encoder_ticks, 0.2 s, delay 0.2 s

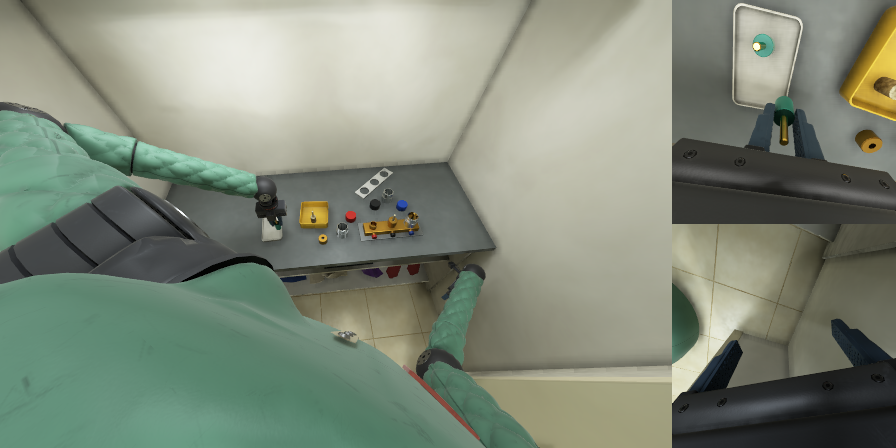R joints 18 -8 15 56 -12 -71 -80, 732 -233 577, 0 0 -100, 95 -30 0, 110. L joints -1 85 -44 118 59 -54 81, 427 557 891, 0 0 -100, 65 -76 0, 23. Torso joints 930. Base. Head 34 55. Camera 119 47 1678, 47 31 -83, 56 -83 0
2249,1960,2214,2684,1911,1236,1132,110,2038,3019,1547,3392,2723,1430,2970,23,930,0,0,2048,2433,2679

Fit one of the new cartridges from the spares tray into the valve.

2249,1960,2214,2684,1911,1236,1133,110,2133,2910,1558,3412,2701,1269,2998,0,931,0,0,2048,2433,2678
